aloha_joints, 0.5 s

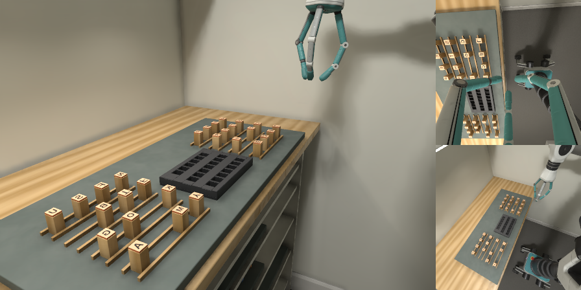R joints 54 104 -30 120 -65 98 57, 311 -376 227, 3 14 -99, -85 53 5, 31, tips 0 -22 200, 19 11 199, -19 11 199. Torso joints 306. Base. Camera 154 386 339, 45 -82 -36, -88 -48 -1
[0.942, 1.813, -0.520, 2.102, -1.132, 1.711, 0.995, 0.18, 0.000, -0.022, 0.200, 0.019, 0.011, 0.199, -0.019, 0.011, 0.199, 0.306, 0.000, 0.000, 0.000]

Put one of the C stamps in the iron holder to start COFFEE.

[1.123, 1.680, -0.761, 2.032, -1.232, 1.697, 0.202, 0.18, 0.000, -0.022, 0.200, 0.020, 0.011, 0.200, -0.019, 0.011, 0.200, 0.305, 0.000, 0.000, 0.000]
